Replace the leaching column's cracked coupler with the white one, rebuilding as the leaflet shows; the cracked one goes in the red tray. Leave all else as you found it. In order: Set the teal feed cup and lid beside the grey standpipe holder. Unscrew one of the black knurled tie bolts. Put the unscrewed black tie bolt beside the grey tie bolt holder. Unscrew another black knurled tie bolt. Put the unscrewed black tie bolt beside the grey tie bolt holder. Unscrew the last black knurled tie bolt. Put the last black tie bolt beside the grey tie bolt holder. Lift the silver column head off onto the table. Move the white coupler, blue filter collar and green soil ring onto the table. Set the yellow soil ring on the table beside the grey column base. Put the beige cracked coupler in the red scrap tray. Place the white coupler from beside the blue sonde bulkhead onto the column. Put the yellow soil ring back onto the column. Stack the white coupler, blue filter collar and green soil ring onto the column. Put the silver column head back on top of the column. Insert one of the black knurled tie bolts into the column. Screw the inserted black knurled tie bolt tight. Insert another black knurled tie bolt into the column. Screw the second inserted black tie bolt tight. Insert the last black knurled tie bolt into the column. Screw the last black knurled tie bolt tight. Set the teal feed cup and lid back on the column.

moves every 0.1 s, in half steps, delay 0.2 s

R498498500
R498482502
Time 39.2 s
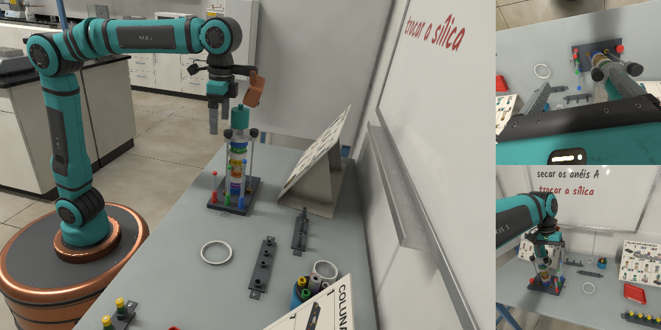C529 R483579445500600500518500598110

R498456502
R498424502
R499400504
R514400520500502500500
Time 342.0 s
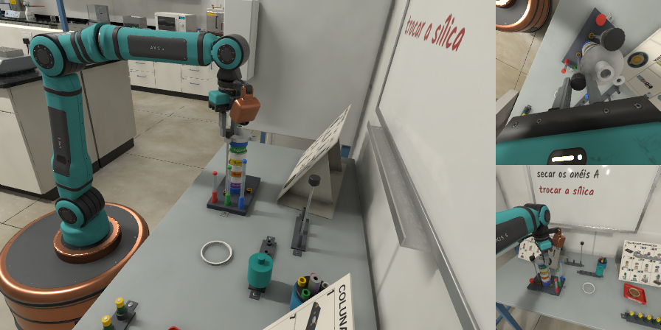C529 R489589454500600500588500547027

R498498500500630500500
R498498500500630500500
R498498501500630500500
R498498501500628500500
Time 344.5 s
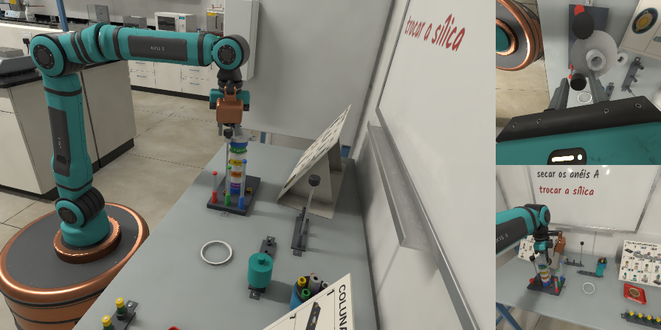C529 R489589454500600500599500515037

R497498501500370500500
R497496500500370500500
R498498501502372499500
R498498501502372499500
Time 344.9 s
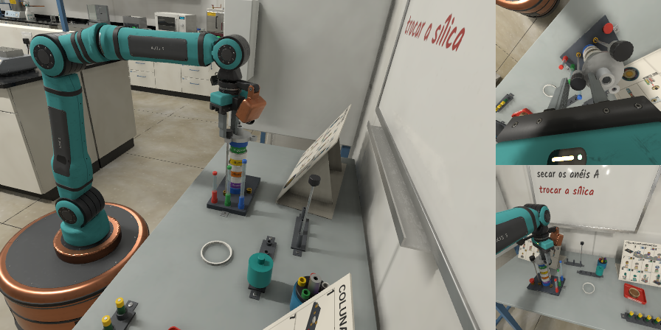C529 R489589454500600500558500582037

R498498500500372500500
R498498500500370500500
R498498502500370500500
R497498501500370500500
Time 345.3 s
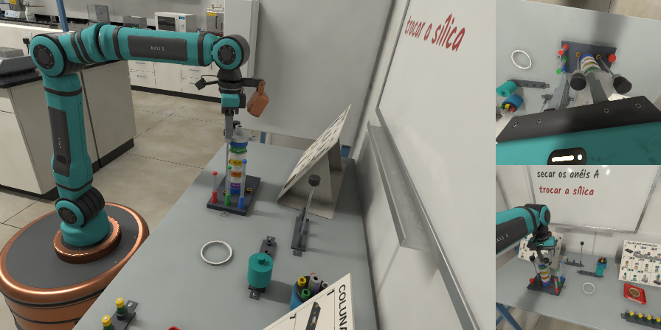C529 R489589454500600500481500598037

R497498501500372500500
R497498500500372500500
R497498499500370500500
R498496501500370500500
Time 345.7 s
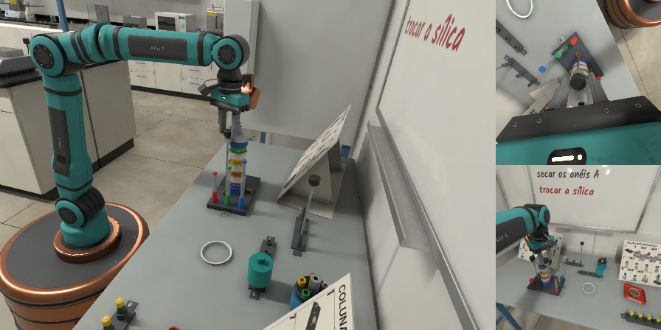C529 R489589454500600500416500554037

R498496500500370500500
R498498500500372500500
R498498500500372500500
R499498502499378502500
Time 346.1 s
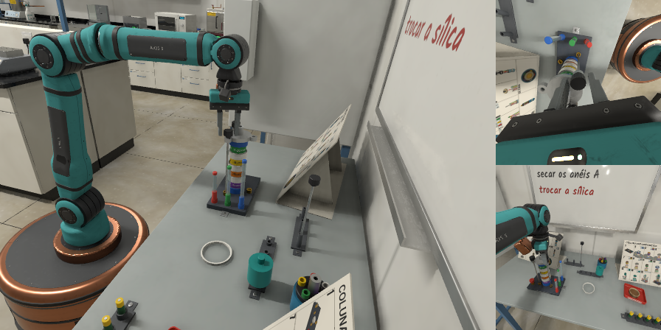C529 R489589454500600500403500477037

R499498502499416502500
R499498501500458500500
hold
hold
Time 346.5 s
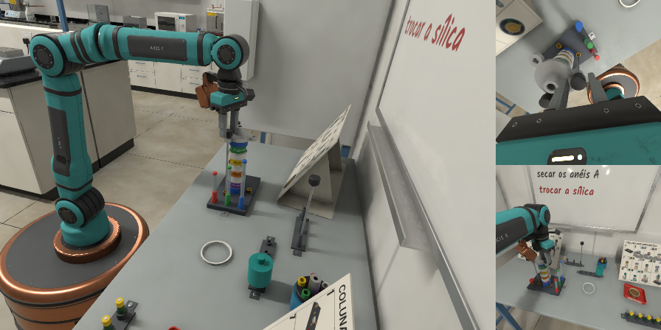C529 R489589454500600500443500418037

hold
R498498501500502500482
R498498501500510500500
R498498501500546500500
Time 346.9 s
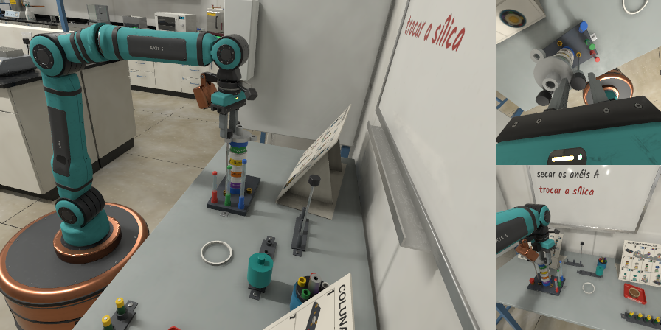C529 R489589454500600500447500415037

R498498501500588500500
R498498501500618500500
R499498501500628500500
R497498501500630500500
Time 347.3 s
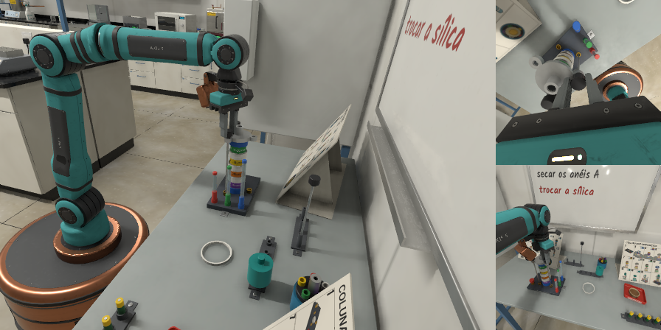C529 R489589454500600500428500430027

R497498501500630500500
R498498502500630500500
R498498500500628500500
R498498500500628500500
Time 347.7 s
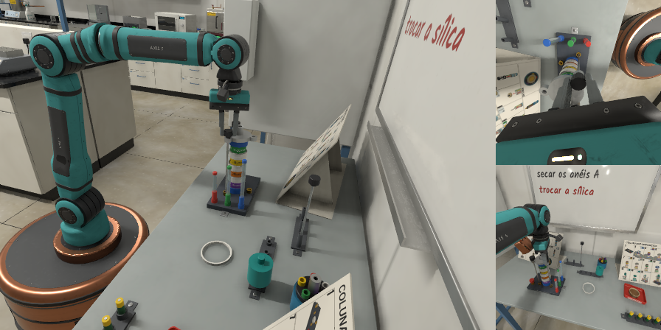C529 R489589454500600500400500503027

R498498501500630500500
R498498501500630500500
R497498500501630499500
R497498501501628498500
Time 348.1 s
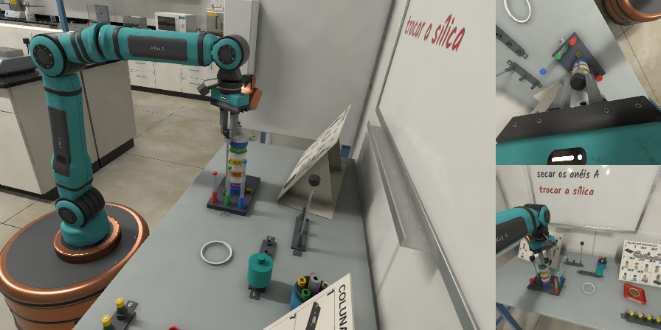C529 R489589454500600500433500574027

R497498501500630500500
R498498502500630500500
R498498502500630500500
R498498501500628500500
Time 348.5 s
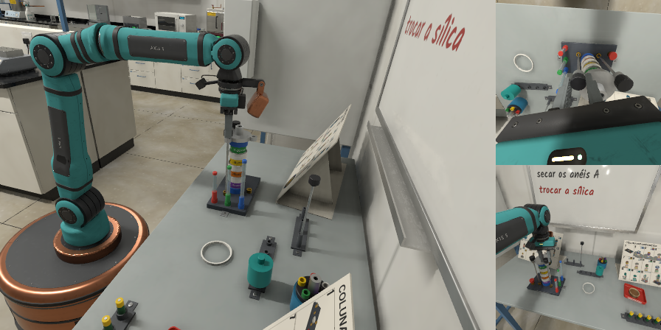C529 R489589454500600500508500600027

R498498501500628500500
R498498501500630500500
R499498502500630500500
R497498501500630500500
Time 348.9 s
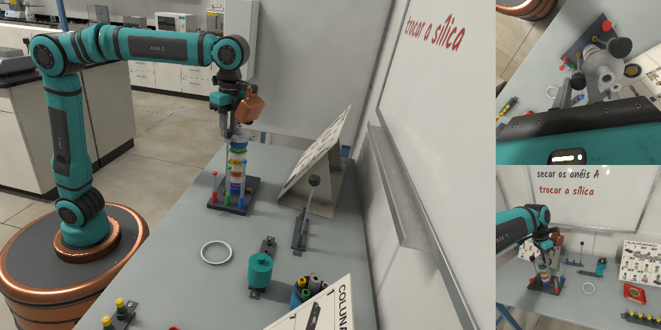C529 R489589454500600500577500563027

R498498501500628500500
R498498502500630500500
R498498502500630500500
R498498501500630500500
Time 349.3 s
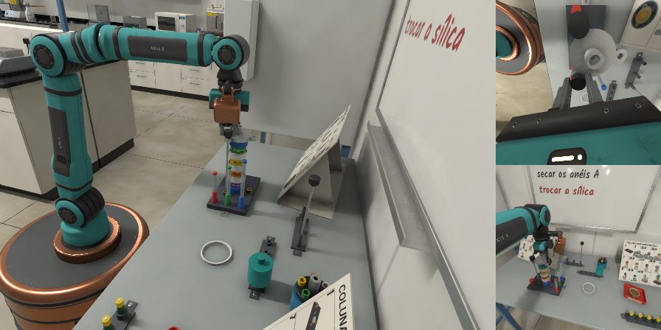C529 R489589454500600500599500488027

R498498501500628500500
R499498501500628500500
R499498502500622500500
R497498501500586500500
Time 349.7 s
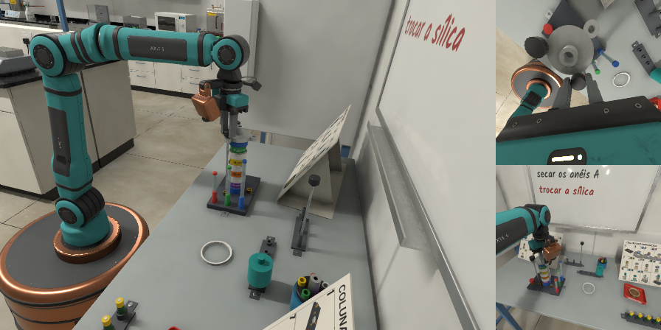C529 R489589454500600500560500420027

hold
hold
hold
hold
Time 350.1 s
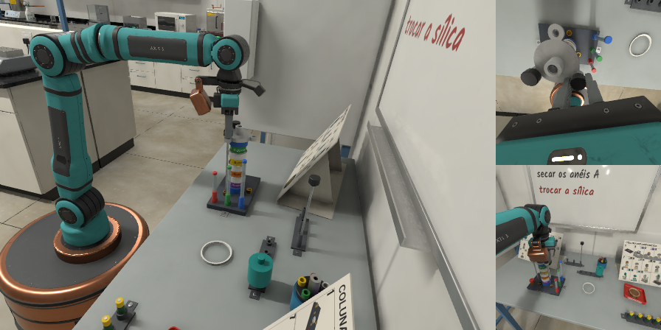C529 R489589454500600500507500400027

R498498502500500500510
R498498502500490500500
R498498502500454500500
R498498500500412500500
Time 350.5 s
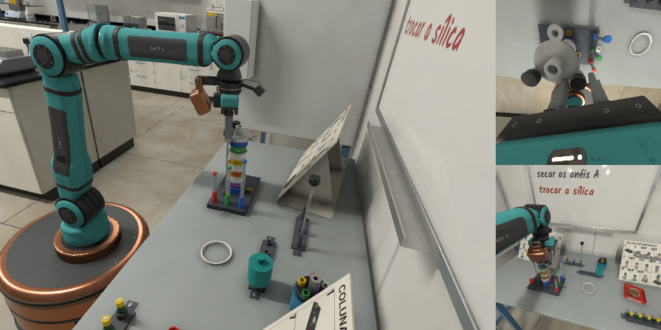C529 R489589454500600500506500400037

R498498500500382500500
R498498499500372500500
R497498501498370499500
R499496502498370499500
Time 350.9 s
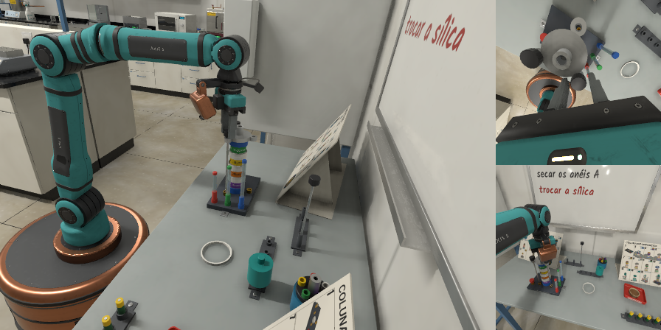C529 R489589454500600500557501418037

R498496501499370498500
R498498501500370500500
R498498501500372500500
R498498500500372500500
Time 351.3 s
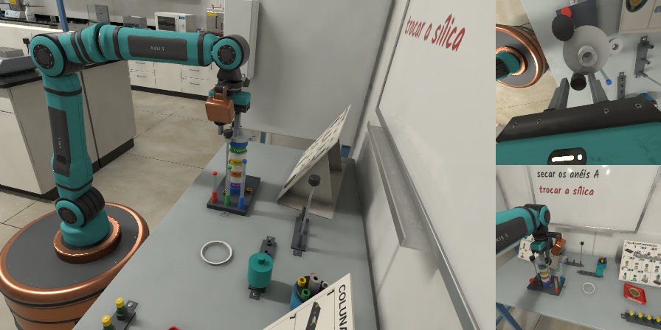C529 R489589454500600500599500485037

R498498502500372500500
R497498501500370500500
R497498501501370498500
R497496500501370499500
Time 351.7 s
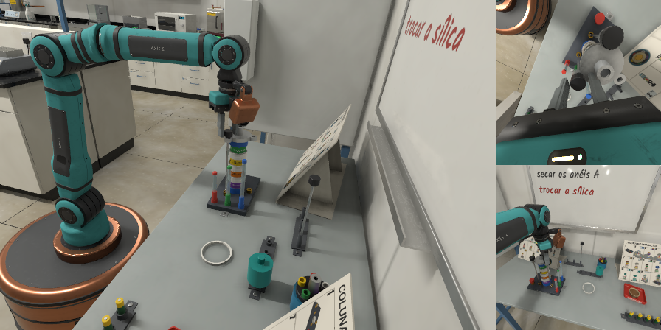C529 R489589454500600500580501560037

R497496500502372499500
R498498501500372500500
R498498500500370500500
R498498500500370500500
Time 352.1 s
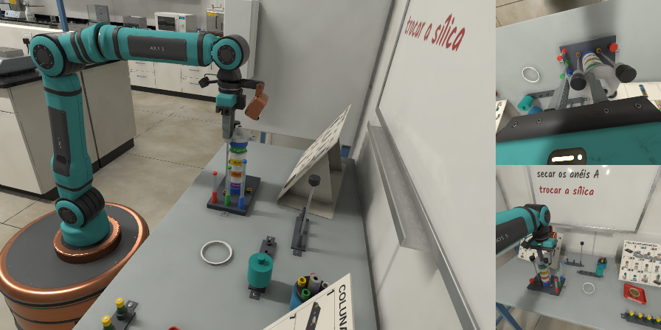C529 R489589454500600500511500599037

R498498500500370500500
R497498501500372500500
R499498502500372500500
R499498501500372500500
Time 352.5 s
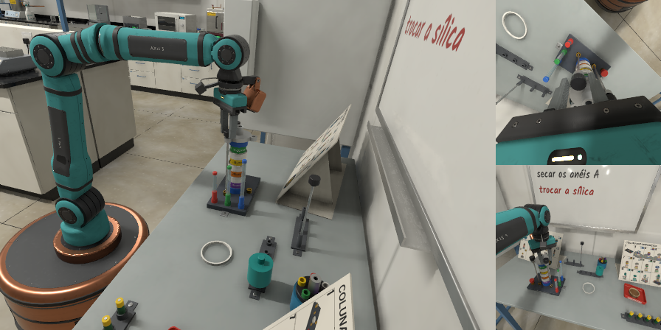C529 R489589454500600500436500577037

R498498501500370500500
R498498501500370500500
R498496500500370500500
R498498500500372500500
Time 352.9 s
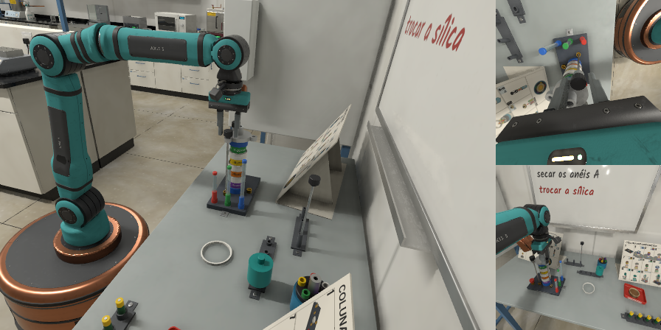C529 R489589454500600500400500507037

R498498500500372500500
R497498501500378500500
R497496500500414500500
hold
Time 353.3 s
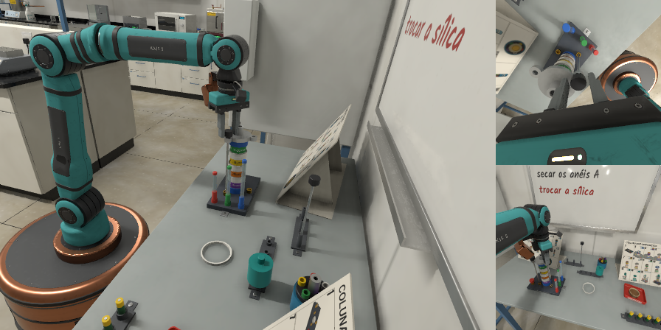C529 R489589454501600500426500433037

R498498501
hold
hold
R498498501500502500482
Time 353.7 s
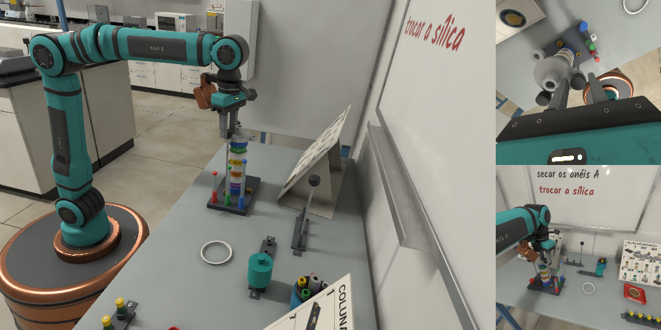C529 R489589454500600500447501415037

R498498501500510500500
R498498501500546500500
R498498501500586500500
R498498501500614500500
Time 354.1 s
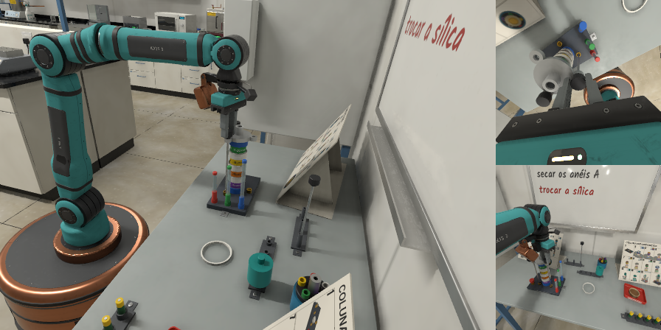C529 R489589454500600500444500417027

R499498501500624500490
R497498501500626500500
R497498501500626500500
R498498502500626500500
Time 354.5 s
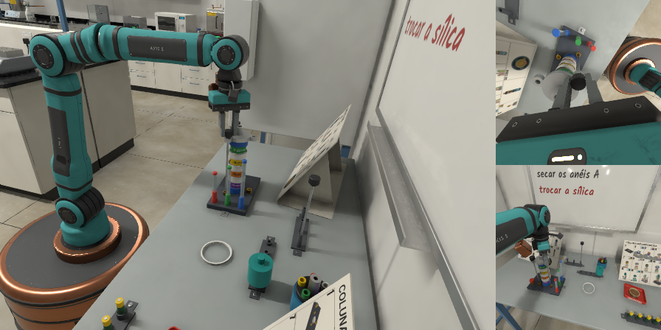C529 R489589454500600500404500472026

R498498500500626500500
R498498500500626500500
R498498501500626500500
R498498501500626500500
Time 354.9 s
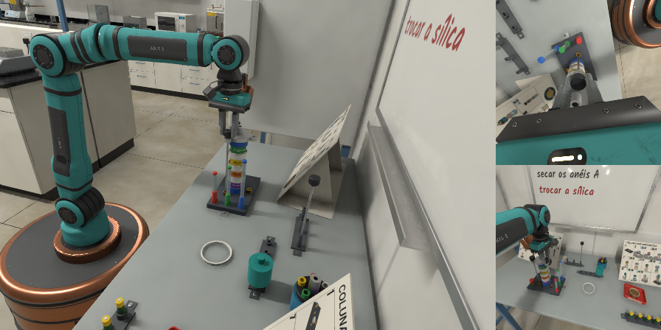C529 R489589454500600500412500548026

R499498501500628500500
R497498501500628500500
R497498501500626500500
R498498502500626500500
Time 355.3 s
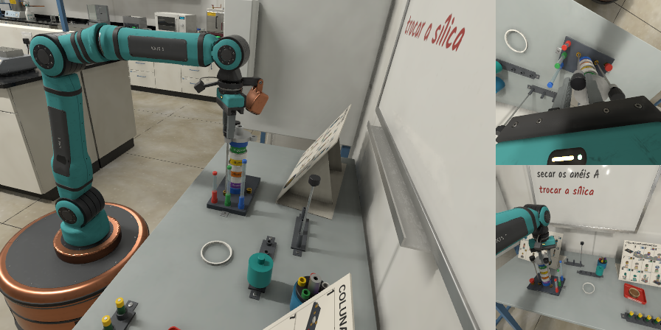C529 R489589454500600500473500596026

R498498502500626500500
R498498500500626500500
R498498501500626500500
R498498501500626500500
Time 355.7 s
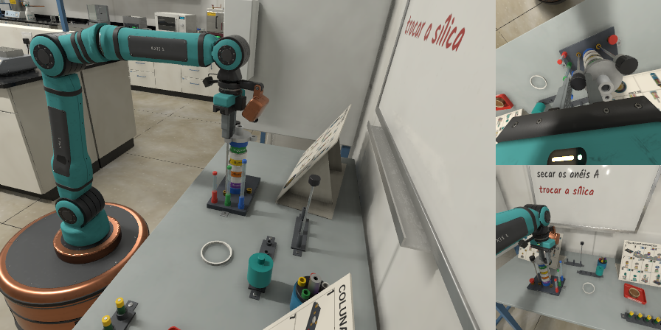C529 R489589454500600500549500587026

R499498501500626500500
R497498501500626500500
R497498501500626500500
R498498502500626500500
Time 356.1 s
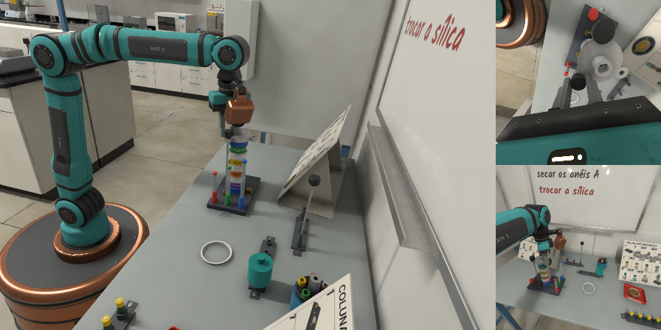C529 R489589454500600500596500527026

R498498502500622500500
R498498502500606500500
R498498501500584500500
R498498501500570500500
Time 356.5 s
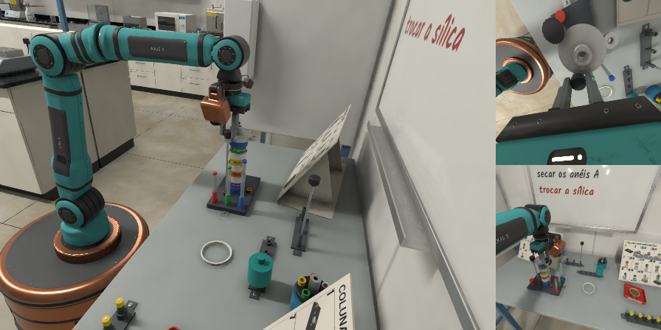C529 R489589454500600500588500452026

R497498500500566500500
R497498500500566500500
R497498500500566500500
R499498502500566500500
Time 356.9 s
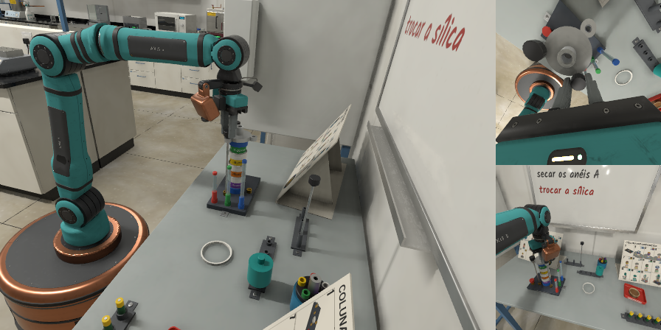C529 R489589454500600500559500419026

R499498502500564500500
R497498501500544500500
R498498501500524500500
hold
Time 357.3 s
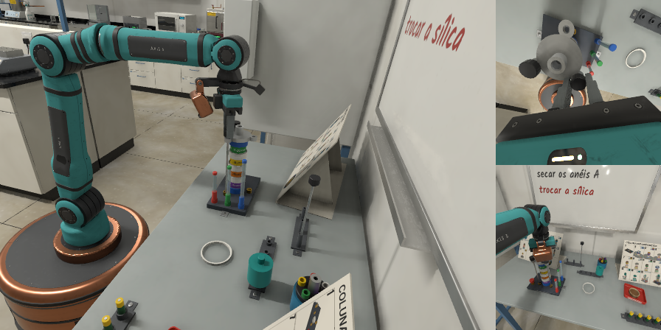C529 R489589454500600500524500403027

hold
hold
R498498502500522500500
R498498502500540500500
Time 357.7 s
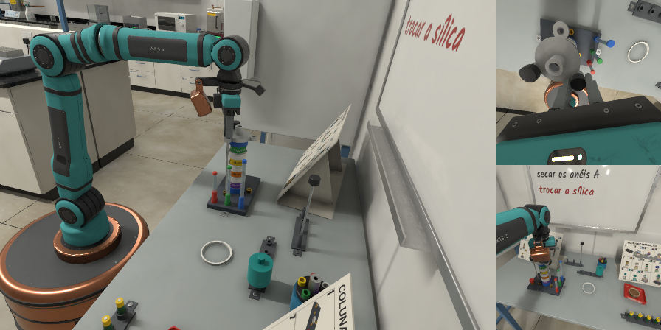C529 R489589454500600500518500402026

R498498502500538500500
hold
R498498502500510500500
hold
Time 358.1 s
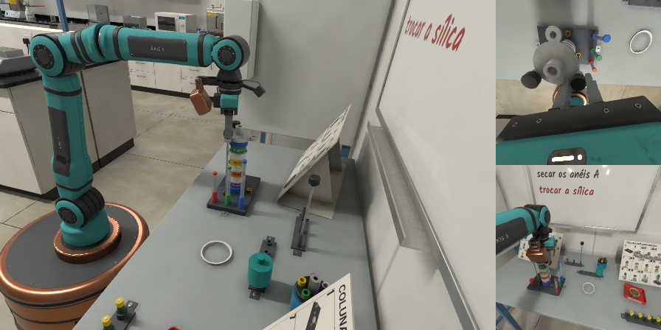C529 R489589454500600500502500400026

hold
R498498502500504500511
hold
hold
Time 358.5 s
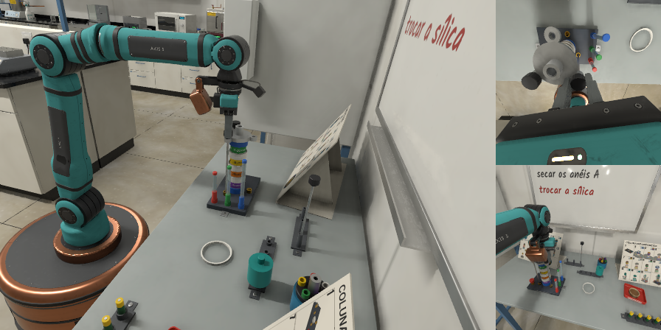C529 R489589454500600500500500400028

hold
R498492500
R498468500
R500442498500498500500
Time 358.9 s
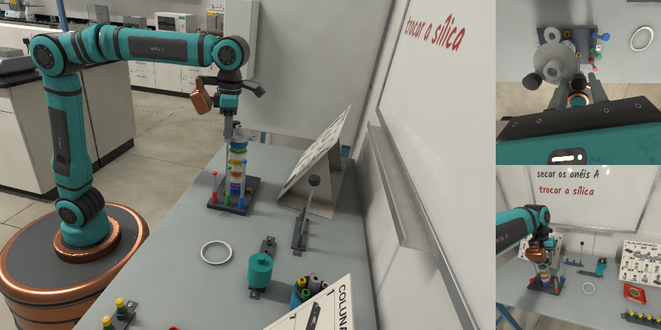C529 R489589454500600500499500400037

R510422486498486498500
R524422474498470498503
R540446458494444496500
R551474449492420496500
